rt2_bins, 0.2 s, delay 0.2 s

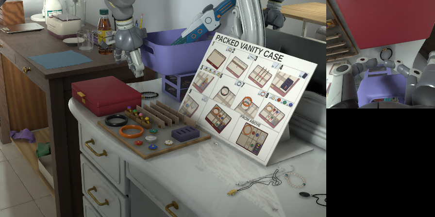R 665 383 105, 21 3 -98, 8 100 5, 14, tips 0 -20 157, 30 125 157, 0 18 160, -30 125 157. Camera 101 -1038 613, 39 83 -39, 91 -42 2

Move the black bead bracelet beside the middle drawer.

0 132 128 121 131 117 135 231 128 128 128 128 128 128 128 128 128 128 128 128
